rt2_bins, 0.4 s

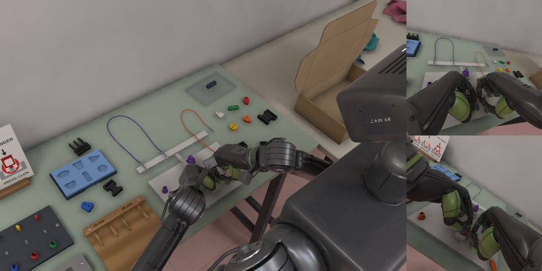R 378 -25 36, 14 18 -97, 98 11 16, 0, tips 16 37 107, 19 52 108, 7 46 62, -10 43 56, -22 42 51. L 375 -6 51, -10 -79 -60, -99 0 16, 0, tips 17 -41 105, 19 -51 108, 6 -45 63, -10 -43 56, -22 -42 50. Base. Camera -49 461 901, 48 -47 -74, -63 -77 8

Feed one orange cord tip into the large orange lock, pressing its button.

0 127 132 128 128 128 128 255 128 128 128 128 128 129 128 128 128 128 128 128 128 128 128 128 128 128 128 128 128 255 128 128 128 128 128 128 128 128 128 128 128 128 128 128 128 128 128 128
